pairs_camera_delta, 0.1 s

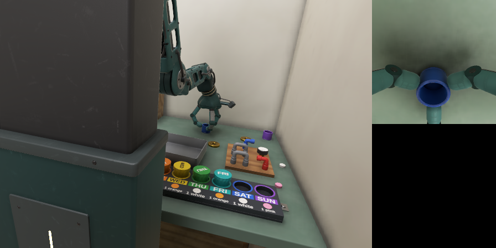R 86 19 927, -9 94 31, -76 14 -64, 36, tips 0 -27 137, 22 13 137, -23 13 137. Base. Camera 317, 9 -95 -31

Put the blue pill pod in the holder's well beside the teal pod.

position x=+0 y=-2 z=-1 rotation rx=+0.1 ry=+0.0 rz=+0.0 grip=-17 thumb thumb_x=+0 thumb_y=+1 thumb_z=+0 index index_x=-1 index_y=+0 index_z=+0 middle middle_x=+2 middle_y=-1 middle_z=+0 | base forward=+0 left=+0 turn_left=+0.0
